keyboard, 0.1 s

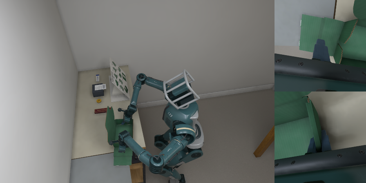R -185 1437 1071, -45 89 0, 1 0 100, 9. L -174 1368 759, -19 98 1, 2 0 100, 0. Base. Camera 1464, -3 70 71, 100 4 0

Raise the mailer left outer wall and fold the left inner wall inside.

R> x9 L> d2 f9 s21 l2
